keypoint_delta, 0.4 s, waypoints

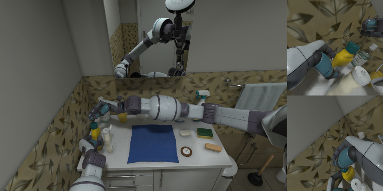R -309 566 636, -79 41 -45, -50 -1 87, 0, tips 21 49 153, 30 65 154, 6 63 154. L -320 739 620, 17 55 82, 98 0 -21, 40, tips 21 -24 153, 30 -86 155, 6 -84 154. Camera 831, -2 56 83, 100 3 0

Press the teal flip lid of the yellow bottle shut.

R579480488514524501509524509t500503499i499498499m500501499 L498495461518499497480499505t500509500i500488500m500486500
